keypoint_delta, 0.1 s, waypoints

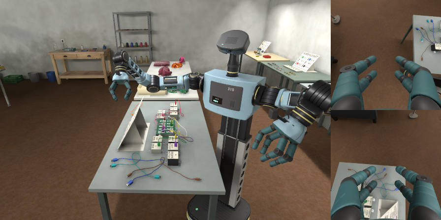R -242 384 982, 2 83 -56, -100 0 -4, 40, tips 19 -28 131, 19 28 131, -19 28 131, -19 -28 131. L 291 384 492, -56 83 -2, -4 0 100, 40, tips 19 28 131, 19 -28 131, -19 -28 131, -19 28 131. Base. Camera 888, -1 43 90, 100 2 0

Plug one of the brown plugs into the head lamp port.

R536606498516488496527489481m500499499r500500500 L499500501500500495500500504t500500500i500500500m500500500r500499500 B500500501
